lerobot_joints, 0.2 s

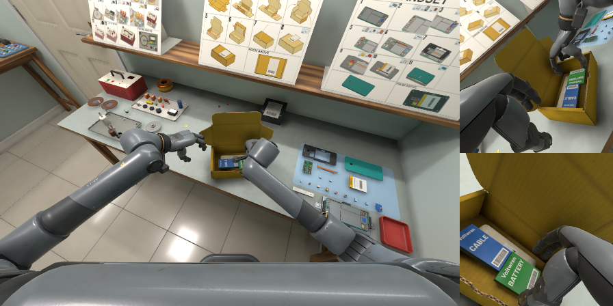R joints 11 23 -42 106 -4 -72 48, 533 -86 857, 2 -1 -100, 100 5 1, 68, tips 17 4 123, 27 89 125, 6 89 125, -13 40 66. L joints 6 53 -29 126 48 -45 0, 503 133 938, 16 -17 -97, -66 71 -24, 52, tips 17 -12 124, 27 -81 125, 6 -81 125, -13 -40 66. Torso joints 724. Base. Head 0 54. Camera 123 0 1469, 58 0 -81, 0 -100 0
{"right_j1.pos": 11.3, "right_j2.pos": 22.9, "right_j3.pos": -42.3, "right_j4.pos": 106.0, "right_j5.pos": -3.5, "right_j6.pos": -71.8, "right_j7.pos": 48.2, "right_grip.pos": 71, "right_thumb_x.pos": 16.8, "right_thumb_y.pos": 4.2, "right_thumb_z.pos": 123.5, "right_index_x.pos": 27.4, "right_index_y.pos": 89.1, "right_index_z.pos": 125.0, "right_middle_x.pos": 5.6, "right_middle_y.pos": 88.9, "right_middle_z.pos": 124.7, "right_ring_x.pos": -13.1, "right_ring_y.pos": 40.3, "right_ring_z.pos": 66.4, "left_j1.pos": 5.6, "left_j2.pos": 53.5, "left_j3.pos": -29.3, "left_j4.pos": 126.4, "left_j5.pos": 47.9, "left_j6.pos": -45.0, "left_j7.pos": 0.5, "left_grip.pos": 54, "left_thumb_x.pos": 16.7, "left_thumb_y.pos": -12.2, "left_thumb_z.pos": 123.6, "left_index_x.pos": 26.6, "left_index_y.pos": -80.7, "left_index_z.pos": 124.6, "left_middle_x.pos": 5.6, "left_middle_y.pos": -81.0, "left_middle_z.pos": 124.7, "left_ring_x.pos": -13.1, "left_ring_y.pos": -40.4, "left_ring_z.pos": 66.4, "t1.pos": 724.2, "forward.pos": 0.0, "left.pos": 0.0, "turn_left.pos": 0.0, "pan.pos": 0.0, "tilt.pos": 54.5}

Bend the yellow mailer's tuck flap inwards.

{"right_j1.pos": 12.9, "right_j2.pos": 22.8, "right_j3.pos": -40.5, "right_j4.pos": 110.3, "right_j5.pos": -1.4, "right_j6.pos": -77.4, "right_j7.pos": 46.4, "right_grip.pos": 71, "right_thumb_x.pos": 16.8, "right_thumb_y.pos": 4.2, "right_thumb_z.pos": 123.5, "right_index_x.pos": 27.7, "right_index_y.pos": 89.7, "right_index_z.pos": 124.9, "right_middle_x.pos": 5.6, "right_middle_y.pos": 89.1, "right_middle_z.pos": 124.7, "right_ring_x.pos": -13.3, "right_ring_y.pos": 40.2, "right_ring_z.pos": 65.6, "left_j1.pos": 5.6, "left_j2.pos": 53.5, "left_j3.pos": -29.3, "left_j4.pos": 126.3, "left_j5.pos": 47.9, "left_j6.pos": -45.0, "left_j7.pos": 0.4, "left_grip.pos": 54, "left_thumb_x.pos": 16.6, "left_thumb_y.pos": -12.1, "left_thumb_z.pos": 123.6, "left_index_x.pos": 26.9, "left_index_y.pos": -80.7, "left_index_z.pos": 124.6, "left_middle_x.pos": 5.6, "left_middle_y.pos": -80.8, "left_middle_z.pos": 124.7, "left_ring_x.pos": -13.3, "left_ring_y.pos": -40.7, "left_ring_z.pos": 66.2, "t1.pos": 724.2, "forward.pos": 0.0, "left.pos": 0.0, "turn_left.pos": 0.0, "pan.pos": 0.0, "tilt.pos": 54.4}
